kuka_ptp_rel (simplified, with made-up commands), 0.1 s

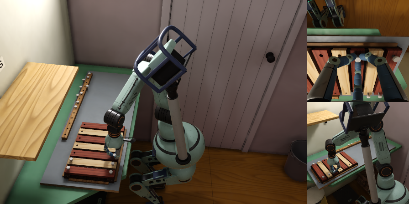R joints -53 -1 111 -12 61 3, 268 296 73, 1 1 -100, 58 81 2, 11, tips 0 -13 147, 11 7 147, -13 8 146. Torso joints 56. Base. Camera 182 1256 1262, -7 -76 -65, -100 3 6

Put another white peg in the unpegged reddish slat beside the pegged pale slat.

PTP_REL {A1 0.02, A2 0.08, A3 0.02, A4 -0.01, A5 -0.09, A6 0.00}
GRIP(0.0)
